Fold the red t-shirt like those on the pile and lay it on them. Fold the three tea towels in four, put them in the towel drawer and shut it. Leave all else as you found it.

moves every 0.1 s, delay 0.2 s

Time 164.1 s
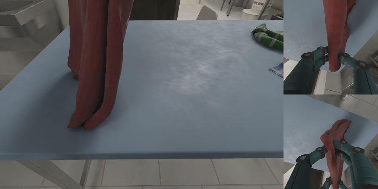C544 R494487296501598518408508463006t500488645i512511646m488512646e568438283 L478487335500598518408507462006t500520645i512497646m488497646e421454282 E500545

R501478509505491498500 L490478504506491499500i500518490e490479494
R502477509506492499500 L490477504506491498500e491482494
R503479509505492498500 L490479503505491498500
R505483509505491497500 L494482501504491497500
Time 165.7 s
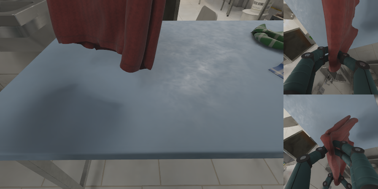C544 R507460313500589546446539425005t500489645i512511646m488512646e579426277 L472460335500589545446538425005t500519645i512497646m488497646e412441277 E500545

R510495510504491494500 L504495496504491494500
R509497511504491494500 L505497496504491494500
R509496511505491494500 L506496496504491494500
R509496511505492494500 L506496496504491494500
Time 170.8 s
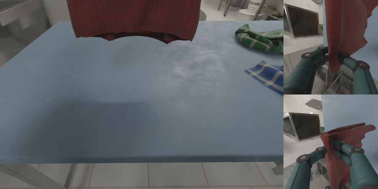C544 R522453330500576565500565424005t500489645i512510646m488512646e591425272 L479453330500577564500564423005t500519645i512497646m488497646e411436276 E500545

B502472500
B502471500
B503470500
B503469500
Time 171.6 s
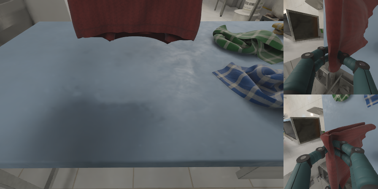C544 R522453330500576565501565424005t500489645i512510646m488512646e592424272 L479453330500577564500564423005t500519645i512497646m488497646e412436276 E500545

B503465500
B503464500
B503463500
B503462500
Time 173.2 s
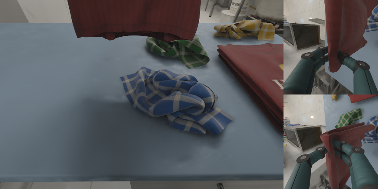C544 R522453330500576565501565424005t500489645i512510646m488512646e590424272 L479453330500577564500564423005t500519645i512497646m488497646e410436276 E500545

B504461501
B504461501
B503461500
B503461500
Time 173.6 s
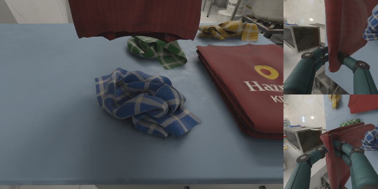C544 R522453330500576565501565424005t500489645i512510646m488512646e592424272 L479453330500577564500564423005t500519645i512497646m488497646e412436276 E500545

B503462500
B503463500
B503464500
B503465500
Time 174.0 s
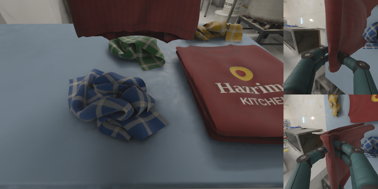C544 R522453330500576565500565424005t500489645i512510646m488512646e590425272 L479453330500577564500564423005t500519645i512497646m488497646e410436276 E500545

B503465500
B503466500
B503467500
B503468500
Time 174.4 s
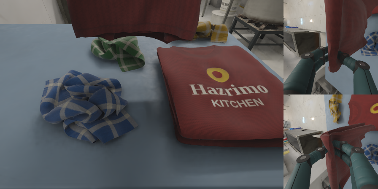C544 R522453330500576565501565424005t500489645i512510646m488512646e590425272 L479453330500577564500564423005t500519645i512497646m488497646e410436276 E500545

B503469500
B503470500
B502471500
B502472500
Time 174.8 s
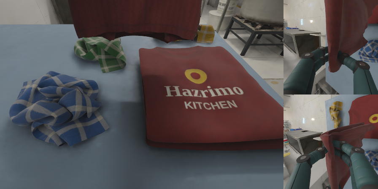C544 R522453330500576565501565424005t500489645i512510646m488512646e592425272 L479453330500577564500564423005t500519645i512497646m488497646e412436276 E500545

B502473500
B502475500
B502477500
B502478500
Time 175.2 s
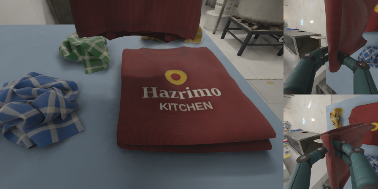C544 R522453330500576565500565424005t500489645i512510646m488512646e591424272 L479453330500577564500564423005t500519645i512497646m488497646e411436276 E500545

B502479500
B502480500
B502482501
B501484501
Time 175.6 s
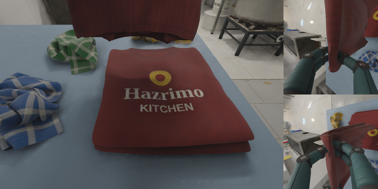C544 R522453330500576565500565424005t500489645i512510646m488512646e591425272 L479453330500577564500564423005t500519645i512497646m488497646e411436276 E500545

B501485500
B501487499
B501489500
B501490500
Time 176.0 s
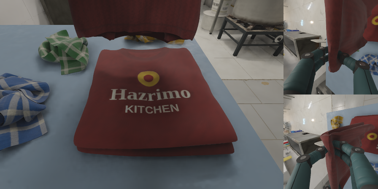C544 R522453330500576565501565424005t500489645i512510646m488512646e592425272 L479453330500577564500564423005t500519645i512497646m488497646e411436276 E500545

B501492500
B501493500
B500495500
B500497500
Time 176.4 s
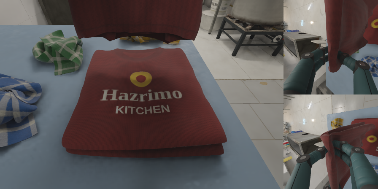C544 R522453330500576565500565424005t500489645i512510646m488512646e592424272 L479453330500577564500564423005t500519645i512497646m488497646e412436276 E500545

hold
hold
hold
hold
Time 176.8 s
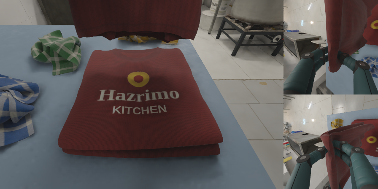C544 R522453330500576565500565424005t500489645i512510646m488512646e592425272 L479453330500577564500564423005t500519645i512497646m488497646e412436276 E500545

hold
hold
hold
hold
hold
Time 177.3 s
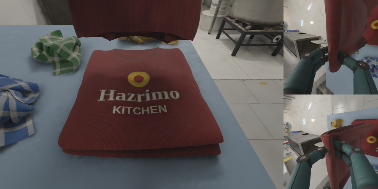C544 R522453330500576565500565424005t500489645i512510646m488512646e592425272 L479453330500577564500564423005t500519645i512497646m488497646e412436276 E500545

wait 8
R500501509 L500501509
R501503518 L501503518501500500500
R501505522501500499500 L501504521
R500504522 L500503521501499499500
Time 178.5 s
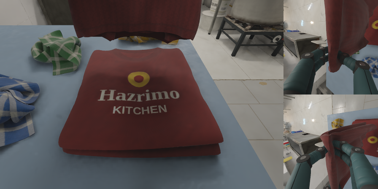C544 R522453333500576565500565424005t500489645i512510646m488512646e592425273 L479453333500577564500564423005t500519645i512497646m488497646e412436277 E500545

R500503521501499500500 L500503520502499499500
R501503520501499500500 L501503520
R501503521 L501503521
R501503522 L501503521501500500500
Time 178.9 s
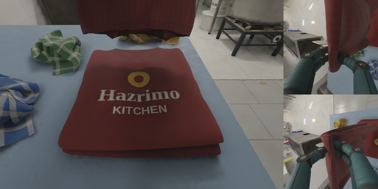C544 R522455342500576566501566424005t500489645i512510646m488512646e590427275 L480455342500576566501566424005t500519645i512497646m488497646e415438278 E500545

R500503521502500500500 L500504520502499500500
R500503520 L500503520
R501503521501499499500 L501503520501500499500
R501504521501499499500 L501502520501500499500
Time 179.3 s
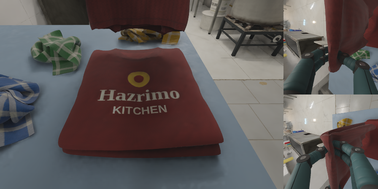C544 R523456352500574567502567426005t500489645i512510646m488512646e586430277 L480456351499575567502567425005t500519645i512497646m488497646e418440279 E500545

R500504521 L500503520
R500503520 L500503520502499500500
R500505515502500500500 L501505515
R500507510 L501507509502500500500
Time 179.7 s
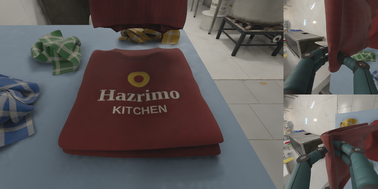C544 R523458361500574567503567426005t500489645i512510646m488512646e582432279 L480457360500574567502567426005t500519645i512497646m488497646e422441281 E500545

R500508508502499500500 L500508507
R500507507 L499508507502500499500
R500508507502500500500 L500507508e499502500
R500508508 L500508508502500500500
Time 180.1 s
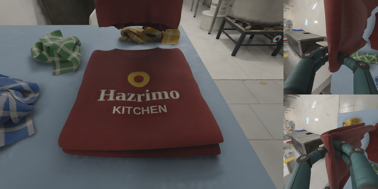C544 R523461366499572569503569428005t500489645i512510646m488512646e580434280 L480461365499572569503569428005t500519645i512497646m488497646e424443282 E500545

R500508508501500500500 L500507507
R500508507502500500500 L500508507501500500500
R500508507 L500508508
R500508507 L500509507502500500500
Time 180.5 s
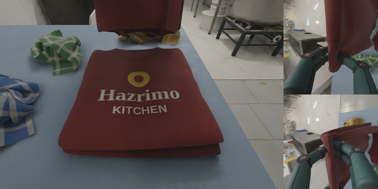C544 R523464370499571571503571429005t500489645i512510646m488512646e580437281 L480464368499571571503571429005t500519645i512497646m488497646e425444282 E500545

R500509503501500500500 L500509503
R500512498 L500511498
R500512496e504502499 L500512496
R500512496 L500513496
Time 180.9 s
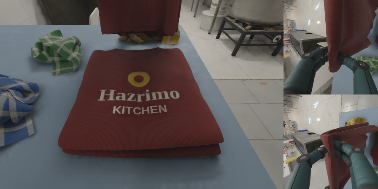C544 R523468371500570572503572430005t500489645i512510646m488512646e579439282 L480468370499570572502572430005t500519645i512497646m488497646e425447283 E500545

R500511496 L499512496
R500514496 L499513496
R500513496 L500512497
R500511497 L501511497
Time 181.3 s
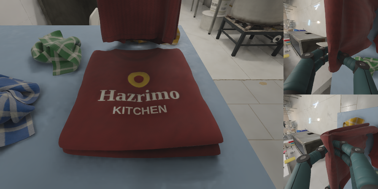C544 R523474370500570572502572430005t500489645i512510646m488512646e581441282 L480474369499570572503572431005t500519645i512497646m488497646e423450283 E500545

R500506498 L500507498
L500502499
hold
hold
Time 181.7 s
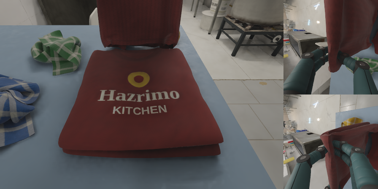C544 R523478369500570572503572430005t500489645i512510646m488512646e582443282 L480478368499569572503572431005t500519645i512497646m488497646e422453282 E500545

hold
hold
R500500500
hold
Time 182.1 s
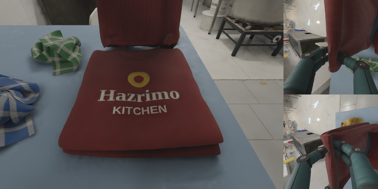C544 R523478369500570572502572430005t500489645i512510646m488512646e582443282 L480478368499570572503572431005t500519645i512497646m488497646e422453282 E500545

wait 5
B498500500
B488501500
B472503500
B459504500
B453504500
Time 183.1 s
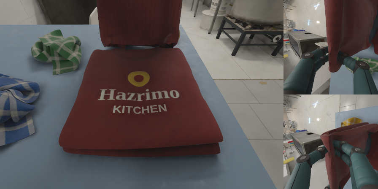C545 R523478369500570571502571430005t500489645i512510646m488512646e582443281 L480478368499570572502572430005t500519645i512497646m488497646e422453281 E500545

B458503500
B470502500
B488501500
hold
